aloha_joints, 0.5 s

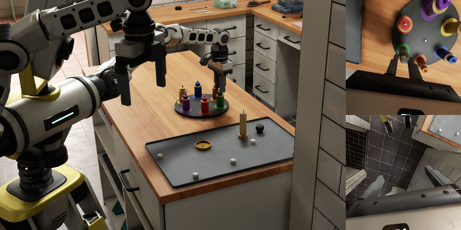R joints 152 -6 -131 51 -18 105 -137, 404 5 432, 0 0 -100, 0 100 0, 110. L joints 25 107 -71 41 136 -76 -6, 114 781 95, 0 0 -100, -90 45 0, 27. Torso joints 390. Base. Camera 1071 -747 848, -56 71 -43, 80 60 -5
[0.428, 1.874, -1.246, 0.712, 2.381, -1.325, -0.102, 0.25, 2.658, -0.105, -2.282, 0.896, -0.306, 1.832, -2.398, 1.00, 0.390, 0.000, 0.000, 0.000]

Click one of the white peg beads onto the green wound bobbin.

[0.430, 1.872, -1.249, 0.712, 2.381, -1.321, -0.102, 0.00, 2.659, -0.105, -2.282, 0.897, -0.306, 1.831, -2.398, 1.00, 0.390, 0.000, 0.000, 0.000]
